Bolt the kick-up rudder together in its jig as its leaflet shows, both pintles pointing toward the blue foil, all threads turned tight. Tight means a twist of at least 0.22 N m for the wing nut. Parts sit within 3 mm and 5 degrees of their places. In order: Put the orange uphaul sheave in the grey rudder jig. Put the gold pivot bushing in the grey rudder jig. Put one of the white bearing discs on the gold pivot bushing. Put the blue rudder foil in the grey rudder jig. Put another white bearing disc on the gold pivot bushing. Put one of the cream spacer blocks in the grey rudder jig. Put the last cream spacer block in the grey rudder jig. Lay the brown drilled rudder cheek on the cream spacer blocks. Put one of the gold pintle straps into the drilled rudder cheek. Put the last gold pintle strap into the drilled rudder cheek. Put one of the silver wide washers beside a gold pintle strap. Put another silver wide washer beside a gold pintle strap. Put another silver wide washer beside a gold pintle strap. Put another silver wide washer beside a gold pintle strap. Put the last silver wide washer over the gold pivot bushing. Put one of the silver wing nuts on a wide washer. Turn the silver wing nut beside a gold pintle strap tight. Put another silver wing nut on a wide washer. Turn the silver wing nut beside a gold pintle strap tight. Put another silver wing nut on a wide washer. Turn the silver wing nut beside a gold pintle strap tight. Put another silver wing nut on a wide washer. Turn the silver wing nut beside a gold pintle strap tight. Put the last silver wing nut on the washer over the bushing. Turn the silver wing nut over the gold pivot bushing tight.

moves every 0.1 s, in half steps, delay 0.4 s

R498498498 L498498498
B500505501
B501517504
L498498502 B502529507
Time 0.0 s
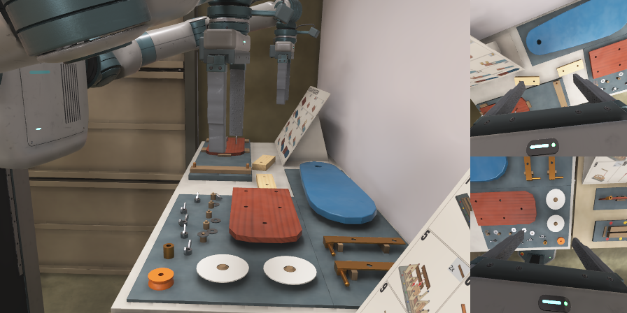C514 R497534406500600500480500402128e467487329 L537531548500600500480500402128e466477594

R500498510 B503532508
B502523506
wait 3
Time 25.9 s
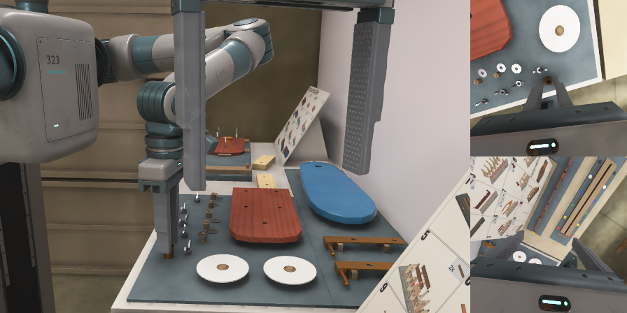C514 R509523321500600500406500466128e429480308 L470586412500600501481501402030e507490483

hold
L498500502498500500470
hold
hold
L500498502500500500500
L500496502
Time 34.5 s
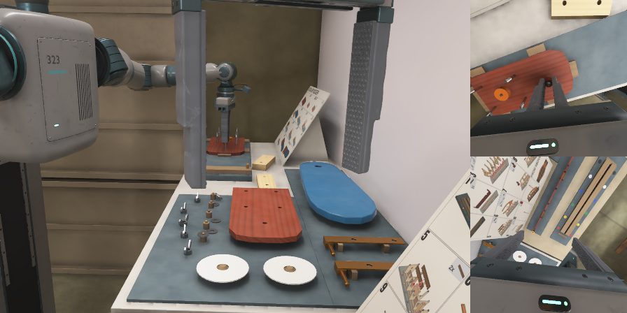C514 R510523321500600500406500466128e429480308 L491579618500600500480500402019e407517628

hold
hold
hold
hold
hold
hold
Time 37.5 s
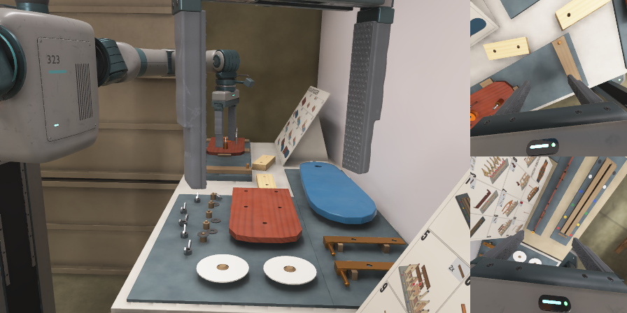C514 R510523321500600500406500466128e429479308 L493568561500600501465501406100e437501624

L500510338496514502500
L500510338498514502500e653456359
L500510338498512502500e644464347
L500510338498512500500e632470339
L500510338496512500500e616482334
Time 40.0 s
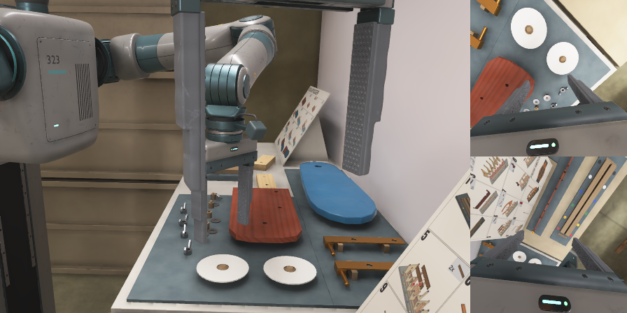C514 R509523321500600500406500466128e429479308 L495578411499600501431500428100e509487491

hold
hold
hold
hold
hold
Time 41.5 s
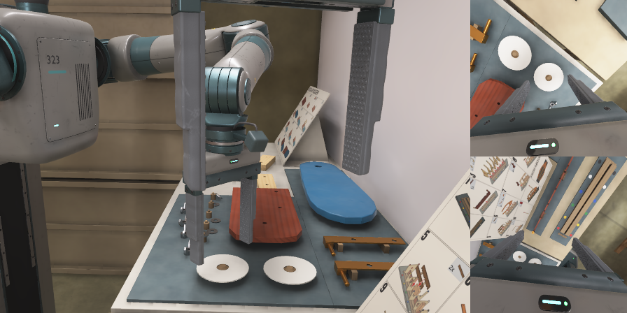C514 R509523321500600500406500466128e429479308 L496579397500600500428500431100e505491479

hold
hold
hold
L500498502500500500460
L498498502500500500460
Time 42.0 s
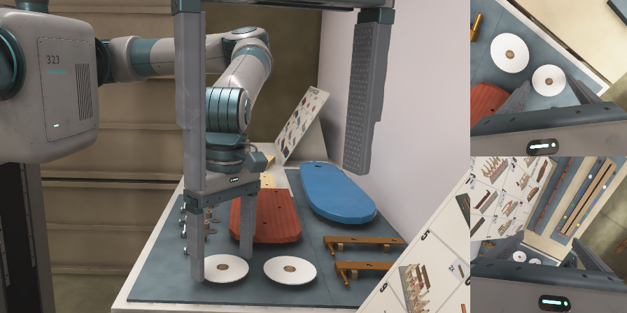C514 R510523321500600500406500466128e429479308 L496587397500600500428500431100e505495478

L498498502500500500460
L498498502500500500490
L498494502500500500490
L498474502500500500490
L498452508
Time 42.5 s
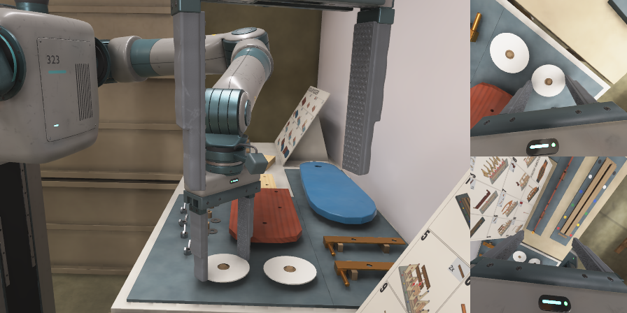C514 R509523321500600500406500466128e429479308 L496587397500600500428500431086e506495478

L498438542500504500500
L497438582500506500500e523454575
L498450620500510500500e532454611
L497466644500512502500e533464629
L496478656500514502500e529472637
L496488660502514502500
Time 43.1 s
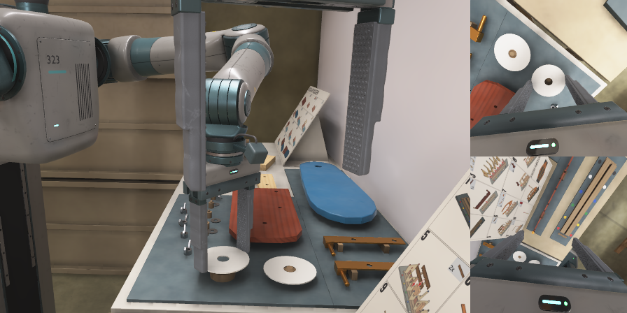C514 R509523321500600500406500466128e429479308 L496582398500600500428500431086e506492480

L496490662502514500500
L496492664502514500500
L494492664502514500500e502488656
L494494666502514502500e492490656
L494494664502514502500e484492660
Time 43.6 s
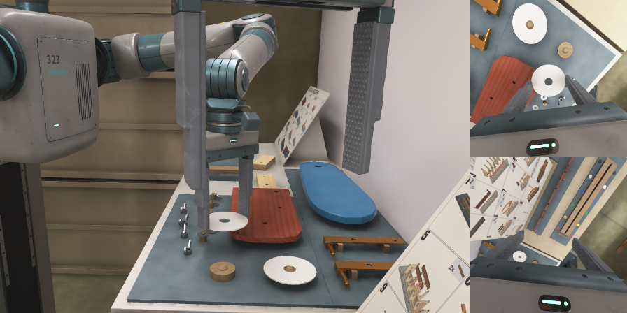C514 R510523321500600500406500466128e429479308 L496575423500600499423500437086e512484504

L494494664502514502500e474496661
L494492664502514500500e464498663
L496494664502514500500e454502664
L496492664502514500500e442504666
L496492662502514500500e430506668
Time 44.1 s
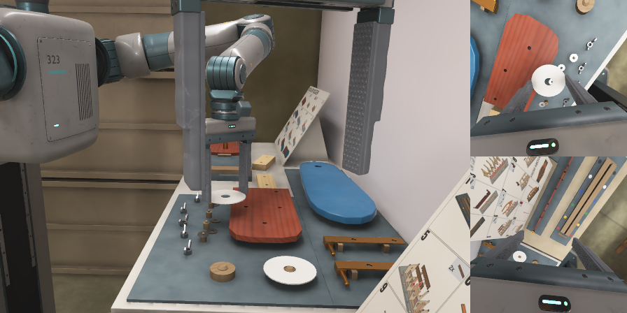C514 R509523321500600500406500466128e429479308 L495574453500600499417500444086e512482533

L494494662502512500500e418510663
L494492662502512500500e404514663
L494494662502512500500e392520658
L494494662502514502500e378524658
L494494662502514500500
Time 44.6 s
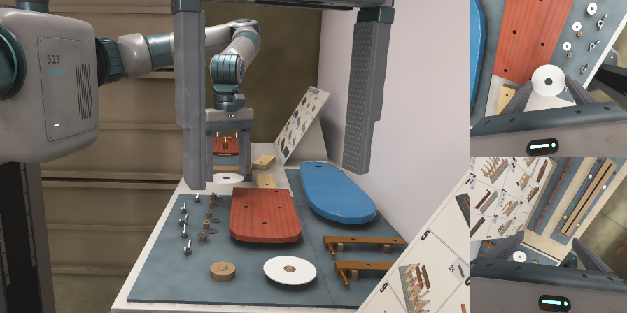C514 R509523321500600500406500466128e429479308 L495573484500600499412500452086e503482566

L494492662502514500500
L494492662502514500500
L496492660502514500500
L496494660502512500500
L496492660502512500500
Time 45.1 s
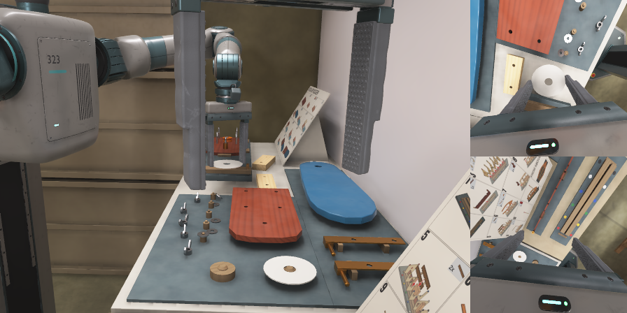C514 R509523321500600500406500466128e429479308 L495572514500600499408500460086e482485597

L494494662502512500500
L496492662502514500500
L496492662502514500500
L496492662502514500500e383552526
L496492662502514500500e393552520
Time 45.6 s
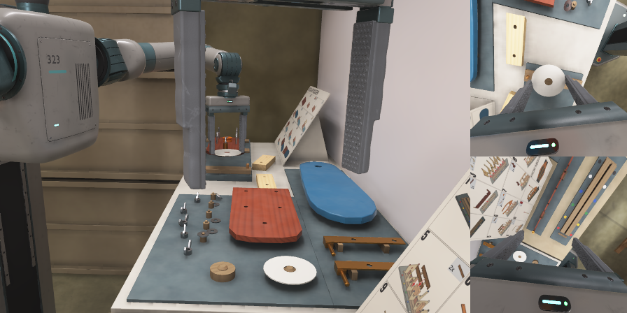C514 R509523321500600500406500466128e429479308 L494570545500600499405500468086e452496619

L496492662502514500500e407550513
L496492654502512500500e426540507
L497492644504512500500e442530504
L498494620e456522502
L499494592504508500500
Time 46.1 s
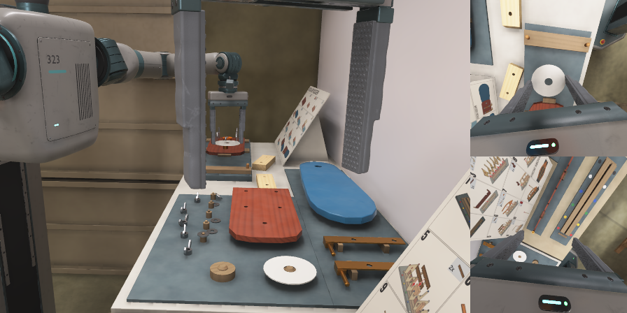C514 R509523321500600500406500466128e429479308 L494569575500600499403499477086e426507627

L498494558
hold
hold
hold
hold
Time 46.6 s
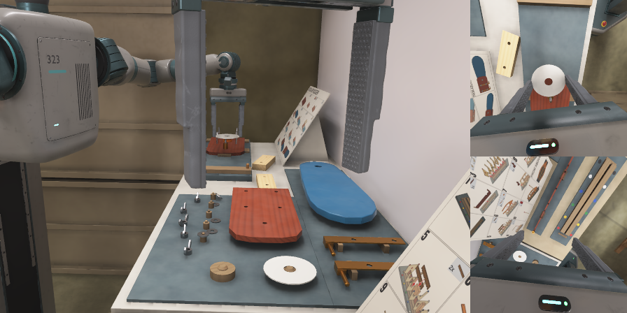C514 R510523321500600500406500466128e429479308 L493569601499600499401499485086e413513628

hold
hold
hold
L498498498
L498498496
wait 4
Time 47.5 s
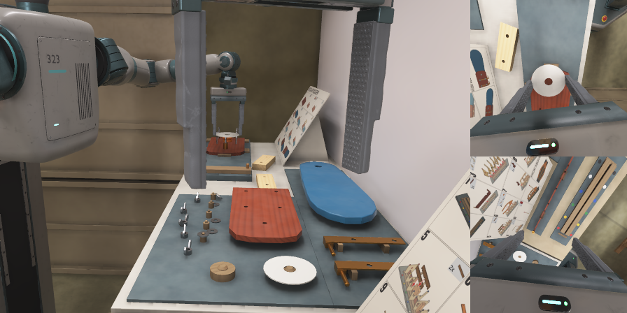C514 R510523321500600500406500466128e429479308 L493568605499600500401499486086e413514628

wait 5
L495498520
L493498542
L488500566
L487504576
L488520566500500498500e476512499
L490538548e480512499
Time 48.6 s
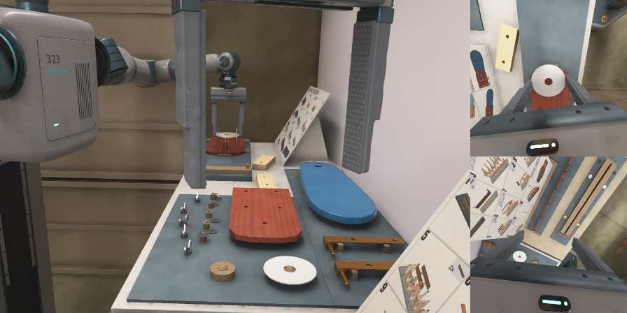C514 R510523321500600500406500466128e429479308 L493568604499600500401499486086e413513628

L493550526e486510499
L498552512e492506500
L498544504e498502500
L498534500e498500500
Le500500500
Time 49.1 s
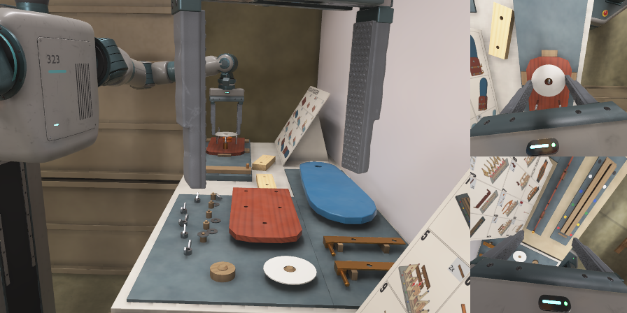C514 R509523321500600500406500466128e429480308 L491571616500600499401500486086e408515628

hold
L498502500
hold
hold
hold
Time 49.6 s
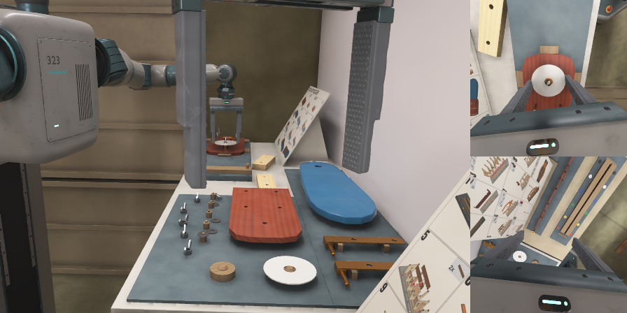C514 R510523321500600500406500466128e429480308 L491579618500600500401500486086e407516628

L498508498
L498518498
L498526498
L498526500
L498518500
hold
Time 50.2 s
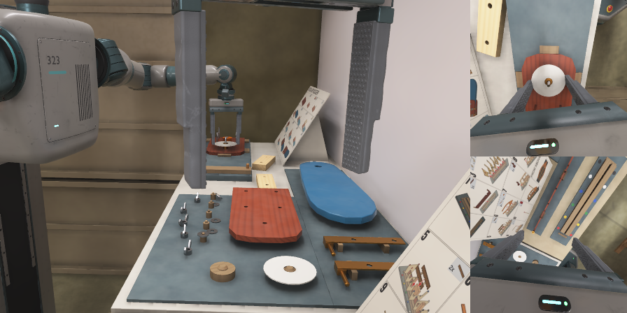C514 R510523321500600500406500466128e429480308 L491580618500600500401500486086e406516628

hold
hold
hold
hold
L498500500500500500515
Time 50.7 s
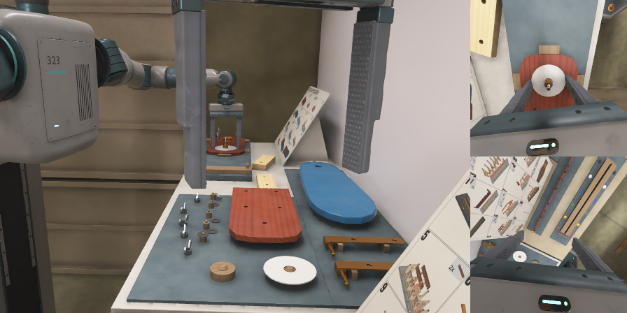C514 R510523321500600500406500466128e429480308 L491584618500600500401500486086e406516628

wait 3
R502504510500498500460 L498488498
R511512528500492500460 L500468498e508506498
R524524557500484500460 L513450482e520494501
R539538583500474500460 L536442455502502500500e552484500
R548550606500468500460 L559452426504504500527
